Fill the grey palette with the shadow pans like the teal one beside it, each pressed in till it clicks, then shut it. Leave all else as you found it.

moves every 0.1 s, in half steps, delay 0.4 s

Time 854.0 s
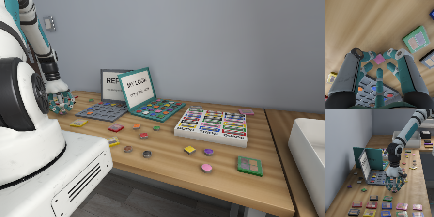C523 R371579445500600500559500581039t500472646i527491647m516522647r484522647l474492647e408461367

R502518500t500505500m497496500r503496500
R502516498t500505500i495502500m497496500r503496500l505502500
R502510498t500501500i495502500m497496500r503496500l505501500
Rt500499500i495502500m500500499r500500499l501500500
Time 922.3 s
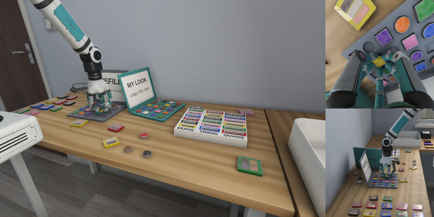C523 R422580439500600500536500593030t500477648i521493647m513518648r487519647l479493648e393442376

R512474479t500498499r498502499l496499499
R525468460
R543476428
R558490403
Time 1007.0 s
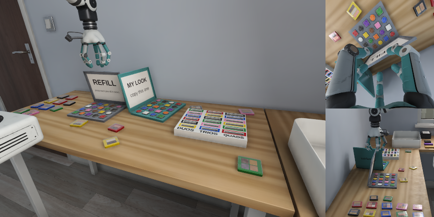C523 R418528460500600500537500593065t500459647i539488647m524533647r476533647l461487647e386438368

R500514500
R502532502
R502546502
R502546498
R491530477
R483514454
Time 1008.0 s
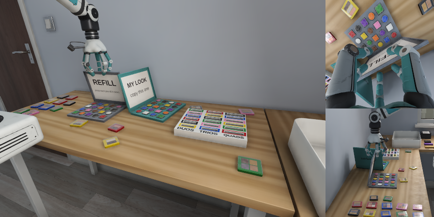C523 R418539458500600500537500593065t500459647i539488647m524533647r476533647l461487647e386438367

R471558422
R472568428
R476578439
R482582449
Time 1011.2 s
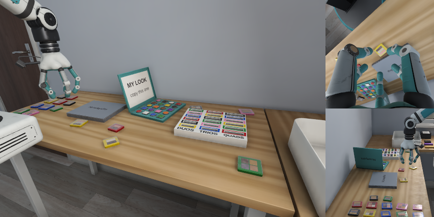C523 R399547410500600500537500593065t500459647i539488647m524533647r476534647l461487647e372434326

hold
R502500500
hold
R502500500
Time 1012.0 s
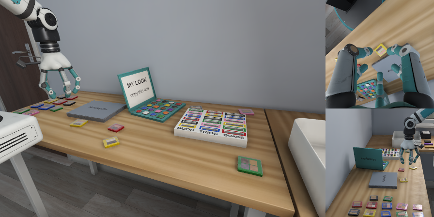C523 R399548410500600500537500593065t500459647i539488647m524533647r476534647l461487647e372434326

done
